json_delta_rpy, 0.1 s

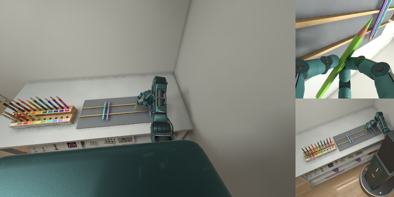R 10 551 87, -73 25 -63, -56 31 77, 8, tips 0 -19 151, 8 4 152, -8 4 153. Base. Head 85 52. Camera 37 75 717, 5 61 -79, 100 -9 0

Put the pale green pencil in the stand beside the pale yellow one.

{"arm": {"position": {"x": -27.5, "y": -4.4, "z": 6.4}, "rotation": {"roll": -3.5, "pitch": 6.6, "yaw": -3.9}, "grip": 0.00}}
